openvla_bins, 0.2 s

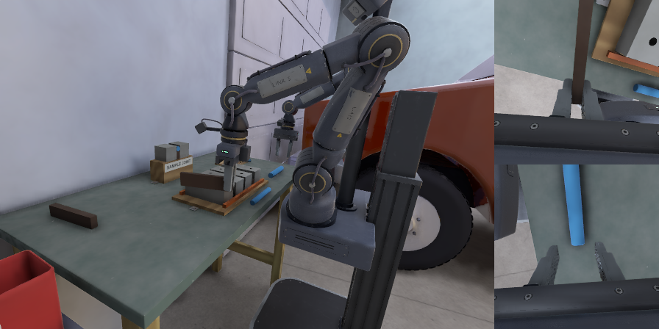R 174 -51 1198, -14 98 13, -89 -18 42, 47. L -49 55 658, -11 94 32, 26 -28 92, 11. Base. Camera 1167, 7 -96 -27

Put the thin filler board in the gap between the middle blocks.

128 128 128 128 128 128 108 138 115 160 132 139 122 16 128 128 128
